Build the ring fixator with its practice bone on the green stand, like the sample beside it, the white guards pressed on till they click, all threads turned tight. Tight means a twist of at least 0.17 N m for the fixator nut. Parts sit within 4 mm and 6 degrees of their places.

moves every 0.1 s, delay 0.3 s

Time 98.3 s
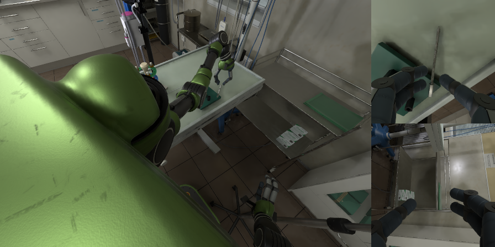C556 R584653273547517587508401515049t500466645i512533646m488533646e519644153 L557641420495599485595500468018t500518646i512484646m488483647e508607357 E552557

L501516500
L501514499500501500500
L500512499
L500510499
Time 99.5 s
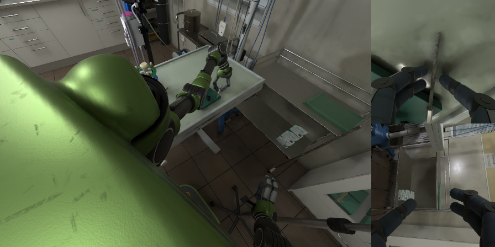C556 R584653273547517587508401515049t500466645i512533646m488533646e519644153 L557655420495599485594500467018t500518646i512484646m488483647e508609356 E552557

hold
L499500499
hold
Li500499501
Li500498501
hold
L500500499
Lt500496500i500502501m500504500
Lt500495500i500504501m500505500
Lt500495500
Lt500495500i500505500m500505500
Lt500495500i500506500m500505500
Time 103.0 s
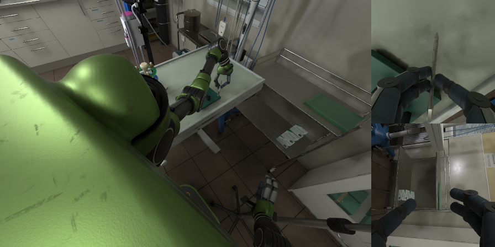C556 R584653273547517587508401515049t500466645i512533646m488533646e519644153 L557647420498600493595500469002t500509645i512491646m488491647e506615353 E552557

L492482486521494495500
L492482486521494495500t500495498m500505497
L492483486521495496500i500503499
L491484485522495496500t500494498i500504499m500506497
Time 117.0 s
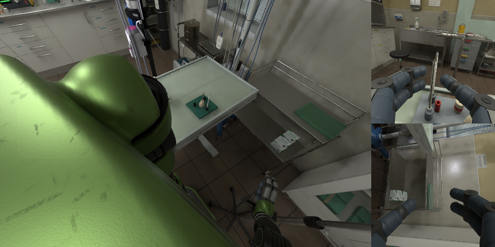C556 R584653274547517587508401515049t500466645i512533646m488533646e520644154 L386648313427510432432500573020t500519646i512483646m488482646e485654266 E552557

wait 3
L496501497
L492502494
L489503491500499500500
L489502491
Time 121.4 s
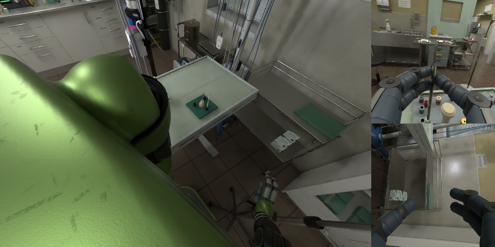C556 R584653274547517587508401515049t500466645i512533646m488533646e520644154 L409618329408511462461500592001t500509645i512491647m488491647e478653259 E552557

L553497536500520500500
L550498534500521500500
L547499531500522500500
L543500529500523500500
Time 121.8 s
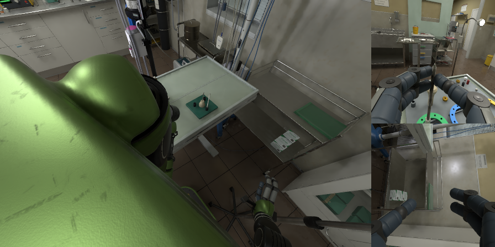C556 R584653274547517587508401515049t500466645i512533646m488533646e520644154 L428615342402510482482500598001t500509645i512491647m488491647e470654262 E552557

L542501528500523500500
L540502527500523500500
L539502527500523500500
L538503526500523500500
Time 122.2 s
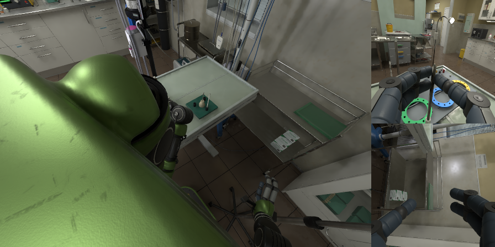C556 R584653274547517587508401515049t500466645i512533646m488533646e520644154 L442615352401510506506500600001t500509645i512491647m488491647e466654264 E552557

L538503526500523500500t500495498i500507497m500506498
L537503525500523500500
L535503524500523500500
L534503523500523500500
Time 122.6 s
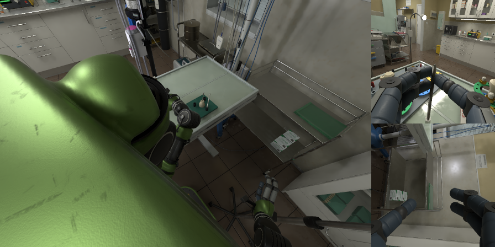C556 R584653274547517587508401515049t500466645i512533646m488533646e520644154 L458616363407510536537500593001t500509645i512491647m488491647e462654264 E552557

L532503522500523500500
L532504522500523499500
L532504523500523499500
L532504523500523500500
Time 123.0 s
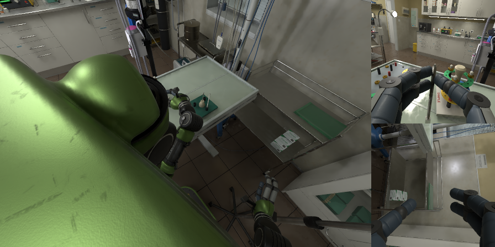C556 R584653274547517587508401515049t500466645i512533646m488533646e520644154 L471617372421510560561500579001t500509645i512491647m488491647e461653263 E552557

L532505523500523500500
L532505523500524500500
L531505523500524500500
L531505523500524500500
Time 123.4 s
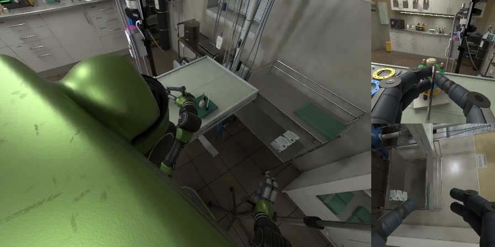C556 R584653274547517587508401515049t500466645i512533646m488533646e520644154 L483619381440510580580500560001t500509645i512491647m488491647e461653262 E552557

L531506523500523500500
L531506523500523499500
L531506523500523499500
L531506524500524499500
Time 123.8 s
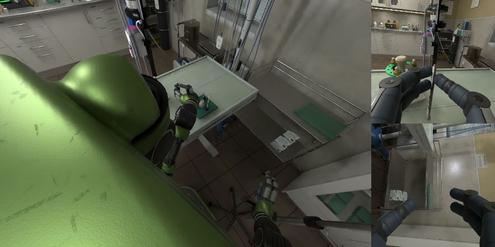C556 R584653274547517587508401515049t500466645i512533646m488533646e520644154 L495621389465510593594501535001t500509645i512491647m488491647e464654262 E552557

L532506524500524500500
L532507524500524500500
L532508524500524500500
L532508524500524500500
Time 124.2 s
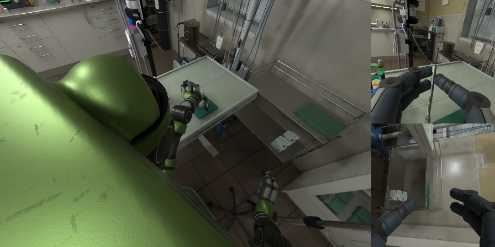C556 R584653274547517587508401515049t500466645i512533646m488533646e520644154 L507624398492511599600500508001t500509645i512492647m488491647e469655267 E552557

L531508524500523500500
L531509523500523500500
L530510523500523499500
L529512523500523499500
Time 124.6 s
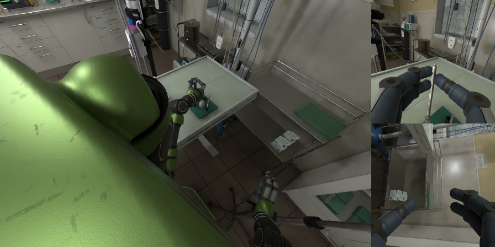C556 R584653274547517587508401515049t500466645i512533646m488533646e520644154 L519627406520511597598500480001t500509645i512492647m488491647e474656279 E552557

L526514521500521500500
L519516515500516500500
L511517508500511500500
L504512502
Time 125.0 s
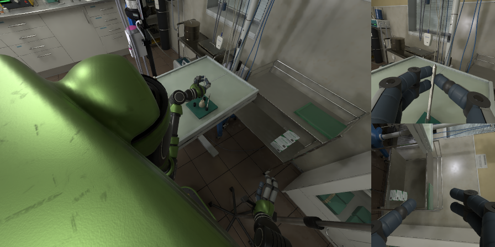C556 R584653274547517587508401515049t500466645i512533646m488533646e520644153 L529630413543511590590500457001t500509645i512492647m488491647e476656290 E552557

L501506499
hold
hold
hold
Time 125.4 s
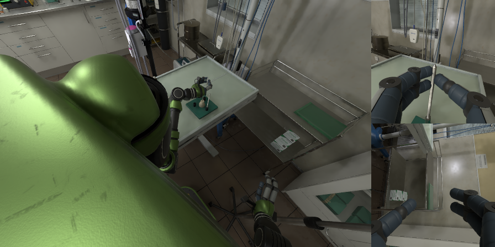C556 R584653274547517587508401515049t500466645i512533646m488533646e520644153 L533636416554510584584500446001t500509645i512492647m488491647e476655297 E552557

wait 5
L499501498
L499504498
L498507497
L499507498
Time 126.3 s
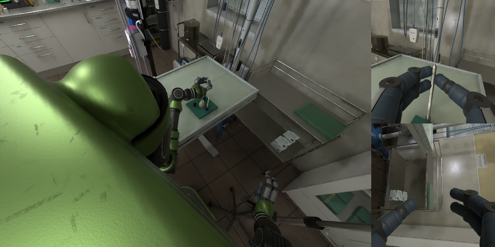C556 R584653274547517587508401515049t500466645i512533646m488533646e520644153 L533636416554511584584500446001t500509645i512492647m488491647e476655297 E552557

L499507498m500506497
L499506499
L499506499
L500506499
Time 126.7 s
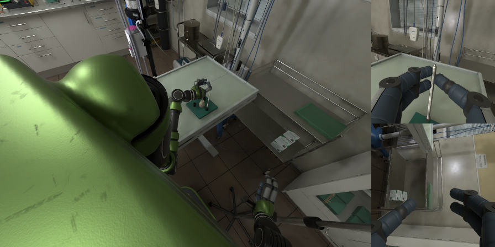C556 R584653274547517587508401515049t500466645i512533646m488533646e520644153 L533639416554511584584500446001t500509645i512492647m488491647e476655296 E552557

L500504499
hold
hold
hold
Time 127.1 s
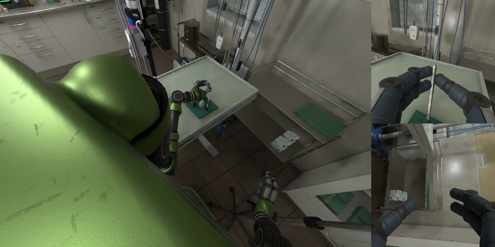C556 R584653274547517587508401515049t500466645i512533646m488533646e520644153 L533641416554511584584500446001t500510645i512492647m488491646e476655295 E552557

L499503500499500500500
L499508501
L499513501
L500515500
L500512499499500500500
hold
